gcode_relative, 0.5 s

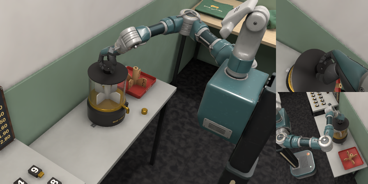R 591 -7 289, -1 0 -100, 100 -7 -1, 33, tips 15 22 124, 24 69 125, 5 71 125, -10 42 56, -22 42 51. Base. Camera -39 868 1054, 36 -68 -64, -84 -53 10

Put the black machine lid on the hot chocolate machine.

G91 G1 X-0.9 Y-0.3 Z-12.1 A0.0 B0.0 C0.0 S18.8
